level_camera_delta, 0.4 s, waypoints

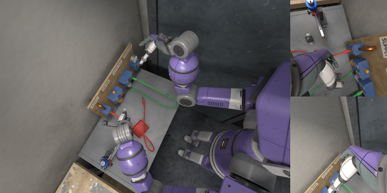R -66 533 402, -76 64 -14, -4 17 98, 70, tips 15 -11 123, 15 103 124, 6 44 78, -10 39 72. L -179 747 192, 3 42 91, 28 -87 40, 12, tips 18 -28 106, 17 -66 108, 7 -44 74, -10 -40 66. Base. Camera 971, -9 94 34, 100 9 0

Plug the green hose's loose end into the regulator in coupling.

R498514497500500500490t500508501i500492501m500499496r500501495 L500501500500500500499t500501500i500500500m500500500r500500500 B500500500
